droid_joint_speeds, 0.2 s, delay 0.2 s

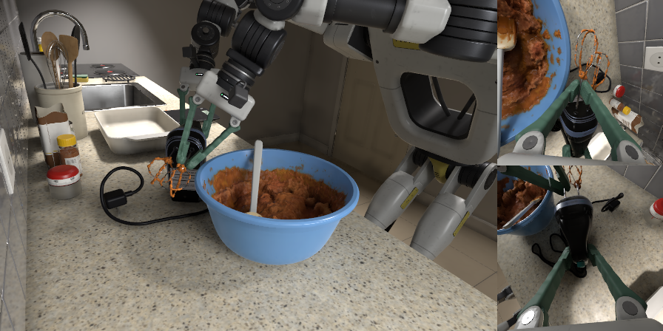R joints -41 146 55 89 -25 15 -81, 734 -155 123, 35 54 -77, 84 -55 0, 29. L joints 122 -1 -84 46 -69 -17 12, 816 6 129, 49 -14 -86, 73 -48 49, 2. Torso joints 438. Camera 1019 547 381, -48 -77 -41, -86 51 5

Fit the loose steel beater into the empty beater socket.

[0.00, 0.00, 0.00, 0.00, 0.00, 0.00, 0.00, 1.00, 0.00, -0.01, 0.01, 0.04, -0.02, -0.02, 0.04, 1.00, 0.000]
